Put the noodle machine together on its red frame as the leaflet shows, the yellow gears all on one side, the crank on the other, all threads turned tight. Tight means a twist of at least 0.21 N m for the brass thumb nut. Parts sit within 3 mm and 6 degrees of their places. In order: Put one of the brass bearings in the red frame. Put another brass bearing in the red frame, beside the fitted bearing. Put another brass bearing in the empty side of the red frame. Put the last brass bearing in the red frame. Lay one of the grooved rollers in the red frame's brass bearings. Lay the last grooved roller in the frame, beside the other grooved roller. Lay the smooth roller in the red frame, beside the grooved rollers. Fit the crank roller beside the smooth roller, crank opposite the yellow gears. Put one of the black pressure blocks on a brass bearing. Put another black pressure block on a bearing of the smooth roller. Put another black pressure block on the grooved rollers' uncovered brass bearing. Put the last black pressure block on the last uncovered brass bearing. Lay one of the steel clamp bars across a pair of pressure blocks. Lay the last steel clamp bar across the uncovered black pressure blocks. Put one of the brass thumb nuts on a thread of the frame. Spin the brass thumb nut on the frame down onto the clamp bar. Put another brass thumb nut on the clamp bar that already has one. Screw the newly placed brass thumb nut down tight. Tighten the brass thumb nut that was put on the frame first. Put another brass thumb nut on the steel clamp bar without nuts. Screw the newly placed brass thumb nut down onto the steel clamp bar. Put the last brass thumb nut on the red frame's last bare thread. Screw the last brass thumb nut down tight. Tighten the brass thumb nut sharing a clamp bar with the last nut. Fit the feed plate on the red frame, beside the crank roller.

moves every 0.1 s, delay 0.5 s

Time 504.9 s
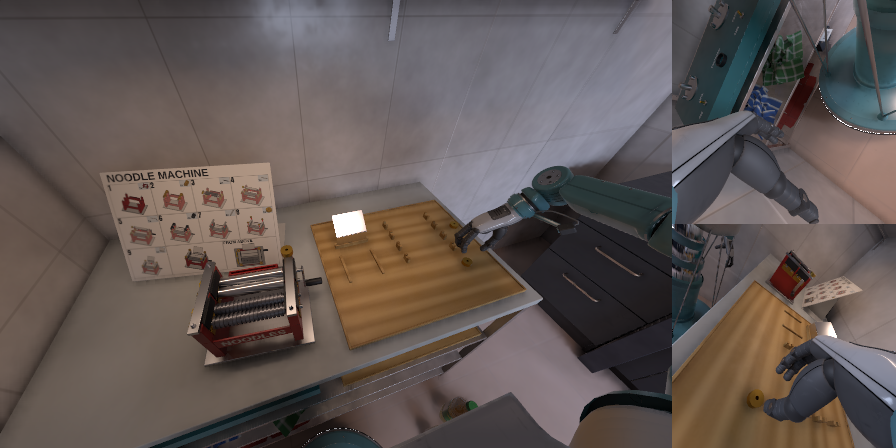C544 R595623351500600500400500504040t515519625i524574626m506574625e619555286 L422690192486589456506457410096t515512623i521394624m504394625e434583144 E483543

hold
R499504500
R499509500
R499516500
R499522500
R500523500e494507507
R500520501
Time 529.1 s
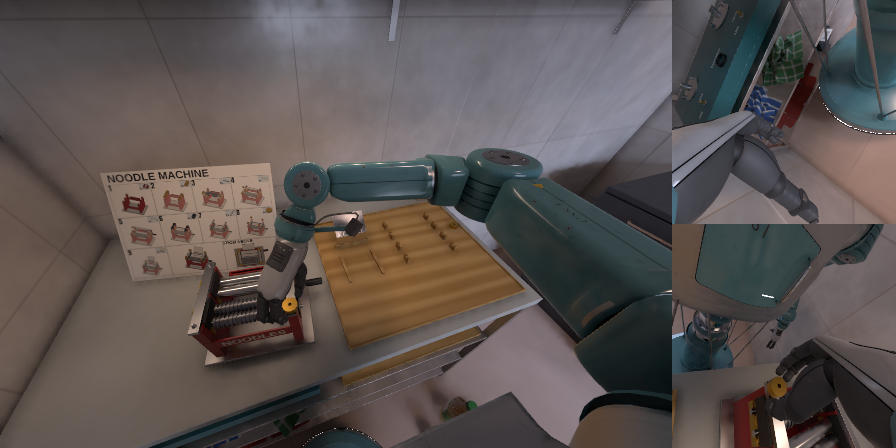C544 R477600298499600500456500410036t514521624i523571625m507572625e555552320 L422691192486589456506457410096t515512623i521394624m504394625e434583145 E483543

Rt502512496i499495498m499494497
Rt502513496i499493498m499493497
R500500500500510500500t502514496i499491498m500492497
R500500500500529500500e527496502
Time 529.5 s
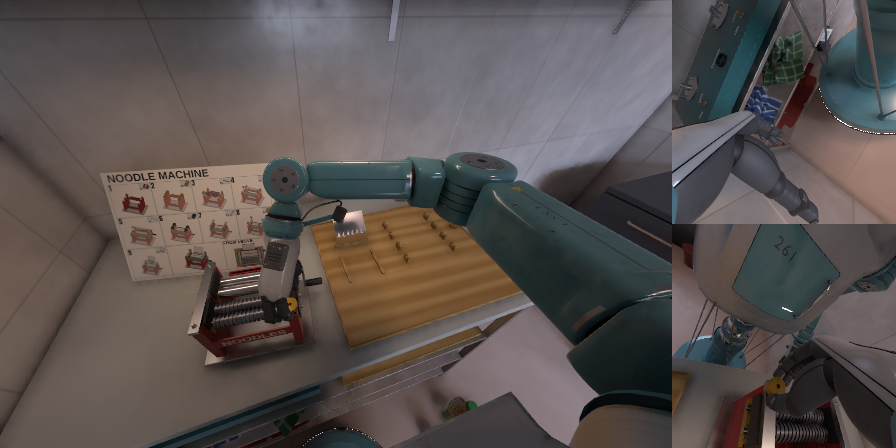C544 R477600298499600500476500403021t515527625i524564626m507563626e549552320 L422691192486589456506457410096t515512623i521394624m504394625e434583145 E483543

R501500500500544500500
R501500500500550500500
R501500500500549500500
R501500500500545501500e527482498
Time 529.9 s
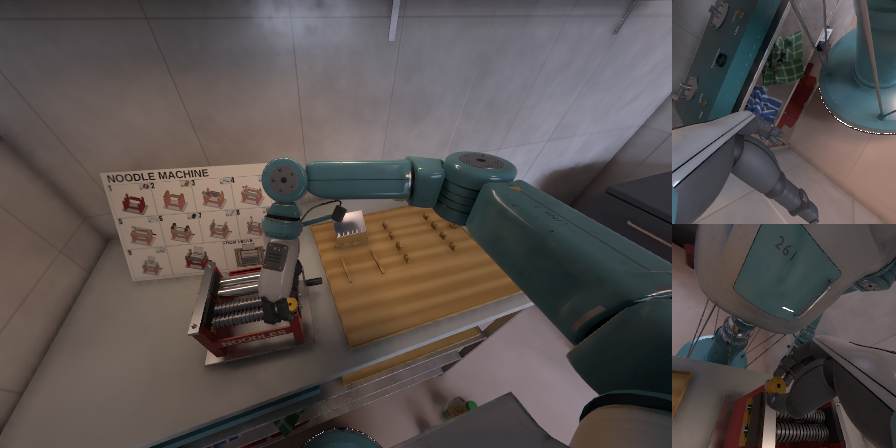C544 R477600298500600501476500403020t515529624i524564625m506563625e549552320 L422691192486589456506457410096t515512623i521394624m504394625e434583145 E483543

R501500499500541501500
R501500498500541500500e510506498
R501500498500543500500e503525498
R501500498500546500500
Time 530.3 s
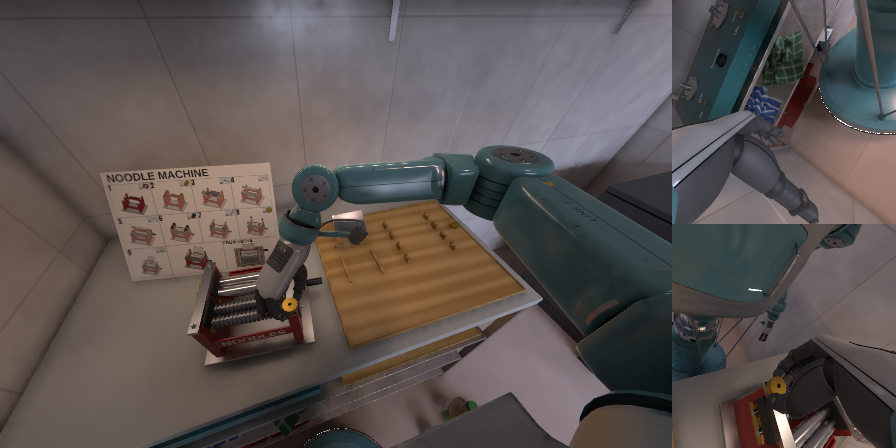C544 R477600298501600501428501431019t514529624i525563626m507562625e563549320 L422691192486589456506457410096t515512623i521394624m504394625e434583144 E483544

R500500498500549500500
R500500498500550500500t505513497
R500500498500551501500e455506502
R499500498501551500500e446500500
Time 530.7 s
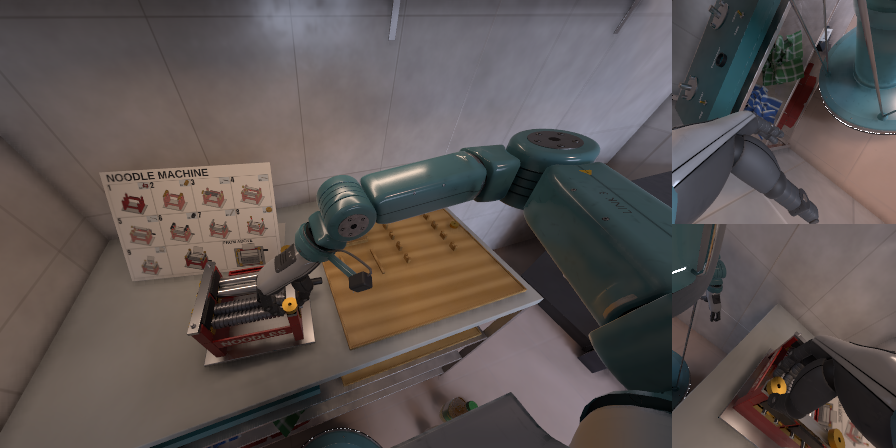C544 R477600298501600501401501487019t514529624i525563626m507562625e570546319 L422690192486589456506456410096t515512623i521394624m504394625e434582144 E483544

R499500497501550499500e441484497
R499500497501537500500e456479496
R499500498501518500500
hold
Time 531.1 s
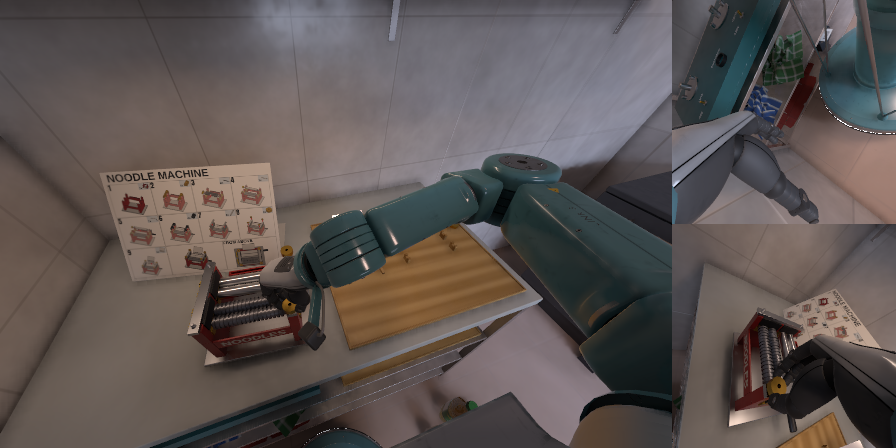C544 R477600298501600499416501554019t514529624i525563626m507562625e563553320 L422691192486589456506456410096t515512623i521394624m504394625e434583144 E483543

Rt506513496i497491497
Rt505512497
Rt502506499i499496499m500497499
Rt499500500i501500500m500501500
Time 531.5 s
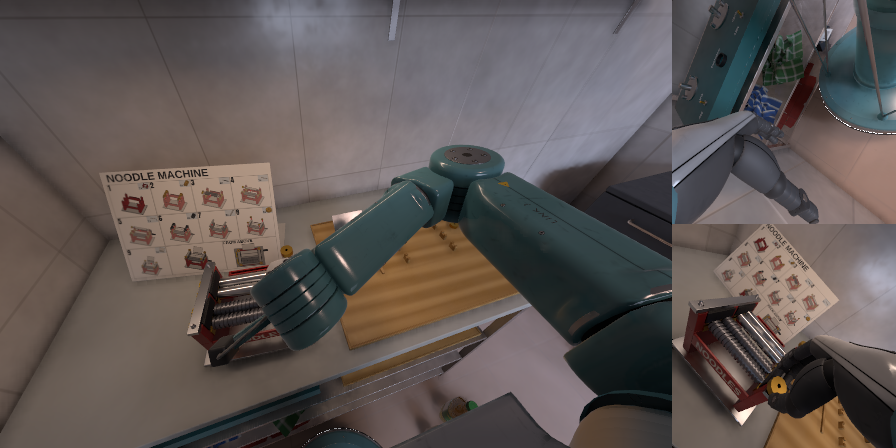C544 R477600298500600500468500595019t514529624i525563626m507562625e543549319 L422691192486589456506456410096t515512623i521394624m504394625e434583144 E483543

Rt500499500i501501500
Rt500499500i500501500m500501500
Rt500498500i500502500m500502500
Rt500497500i500503500m500503500
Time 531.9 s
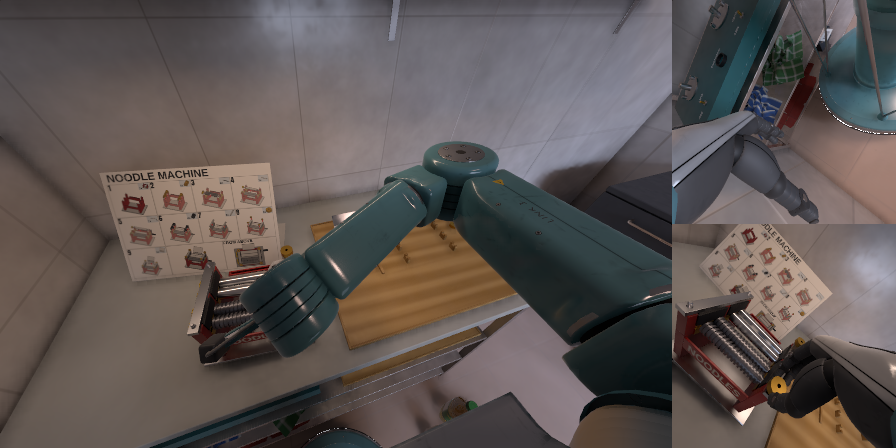C544 R477600298500600500473500596019t515529624i524564626m506562625e541548319 L422691192486589456506457410096t515512623i521394624m504394625e434583144 E483543

Rt501494500i499507499m500508499
Rt501496500m500508499
Ri499503500m500505500
Rm500501500
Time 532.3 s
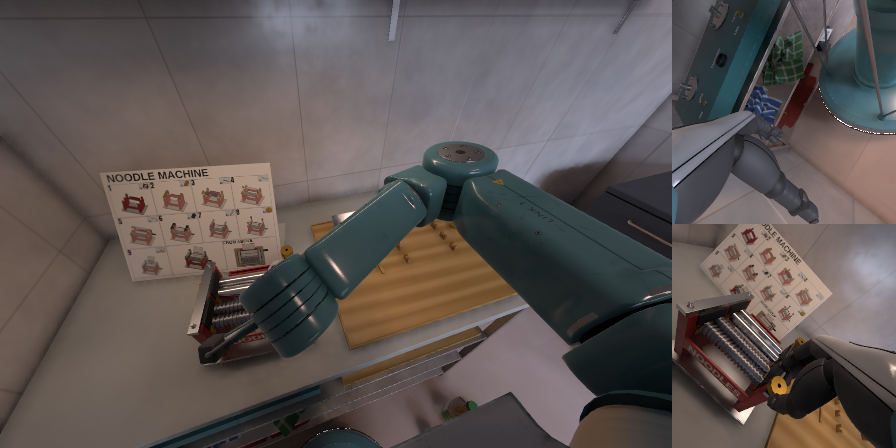C544 R477600298500600500473500596023t514527624i525566626m506564626e541548319 L422691192486589456506457410096t515512623i521394624m504394625e434583144 E483543

R500500500500488500500m500499500
R500500500500469500500
R501500501500457500500m500499500e545489505
R501500501500453500500
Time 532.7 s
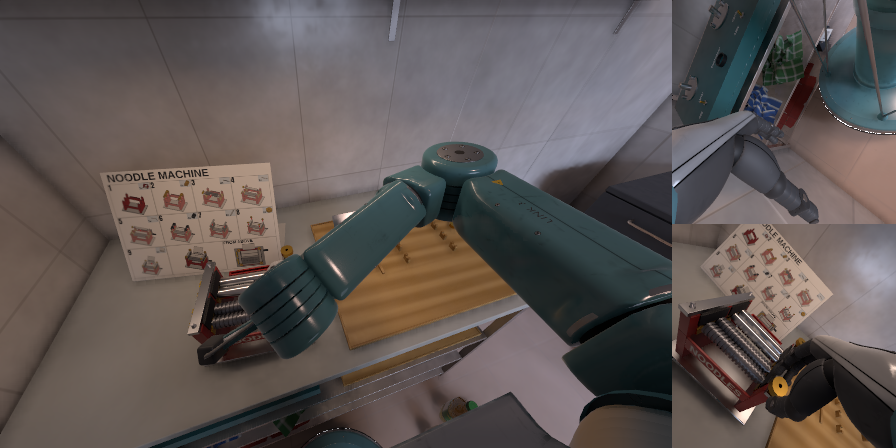C544 R477600297500600500472500596034t514523624i524572625m506572625e541548319 L422691192486589456506457410096t515512623i521394624m504394625e434583144 E483543

R500499500500452500500
R500500500499452500500
R501500501499454500500e529488496
R501500501499458501500
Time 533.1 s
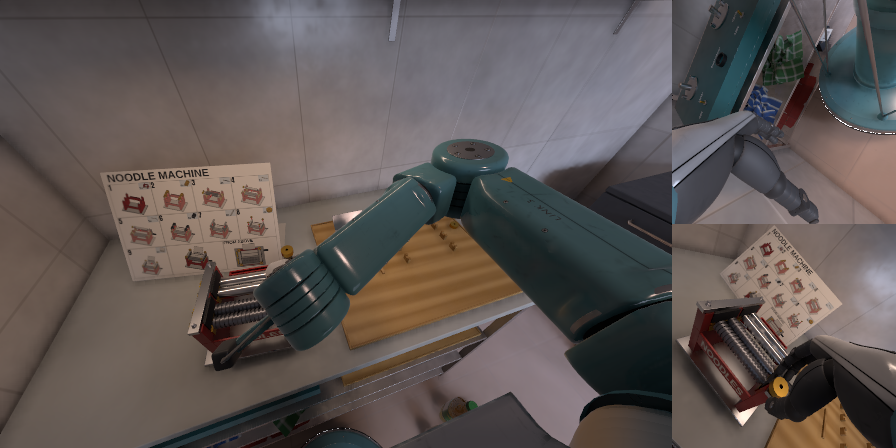C544 R477600297500600500453500588035t515522624i524572626m506573625e547547320 L422691192486589456506457410096t515512623i521394624m504394625e434583144 E483543

R500499501499460501500e507483498
R499499502500461501500
R498499502500463501500i500498499
R499500500499474501500t500506500i500492499m500494500e495515502
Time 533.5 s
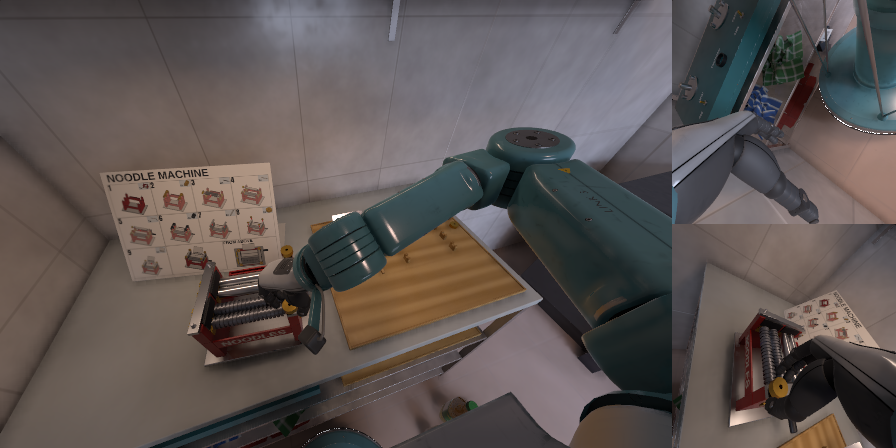C544 R477600297502600500407501537035t515522624i524572626m506572625e565544320 L422691192486589456506457410096t515512623i521394624m504394625e434583144 E483543

R500500500499488500500t500511500i500488500m500489500
Rt500511500i500490500m500489500
Rt501500500i500498500m500498500
R500500500t501504498i499501499m500501499
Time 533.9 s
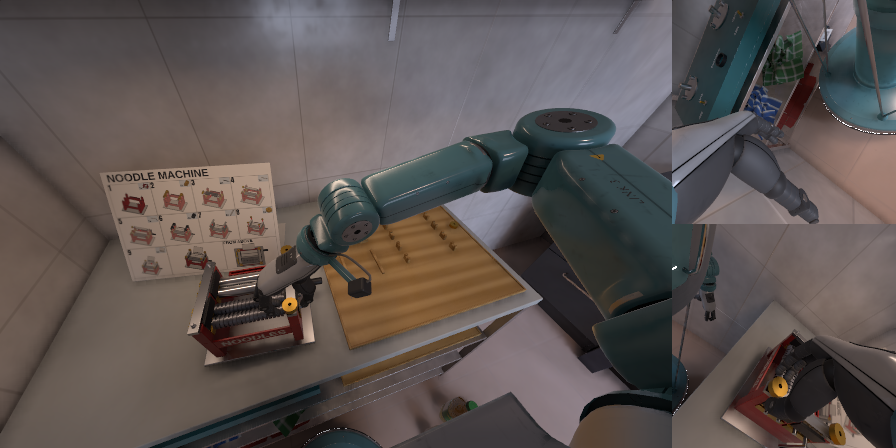C544 R477600298501600501402501478035t515522624i524572626m506572625e569538319 L422691192486589456506457410096t515512623i521394624m504394625e434583144 E483544

Rt501509497i499499499m500499498
Rt501512496i499497498m500497498
Ri499495498
R499500500501511500500t500512497i499493498m500494498
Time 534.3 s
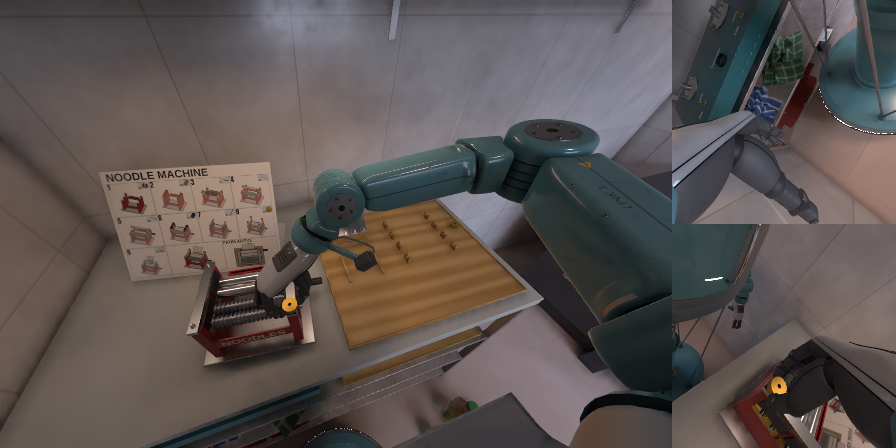C544 R477600297500600500411500455022t515528625i524564626m506565625e568541320 L422690192486589456506457410096t515512623i521394624m504394625e434582144 E483544

R500500500501526500500
R500500499500535500500t501513497e505494498
R500500499500539500500
R500500500500541500500
